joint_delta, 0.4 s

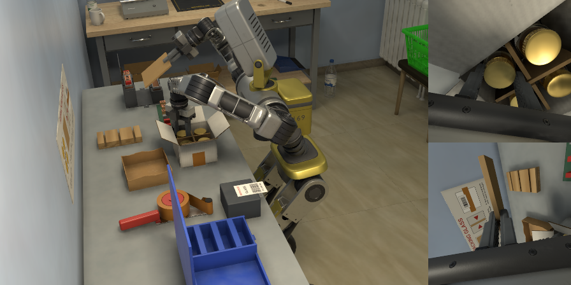R joints 150 86 -93 138 -89 90 -39, 350 -304 309, 82 1 -58, -58 0 -82, 5. L joints 124 -6 -111 91 -54 69 -53, 340 -99 88, 0 0 -100, -68 73 0, 47. Torso joints 281. Base. Camera 529 1639 1096, -15 -84 -52, -98 21 -6

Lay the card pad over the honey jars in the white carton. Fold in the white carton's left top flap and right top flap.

R500500500500500500500495 L498499498501498498502492 B500500500
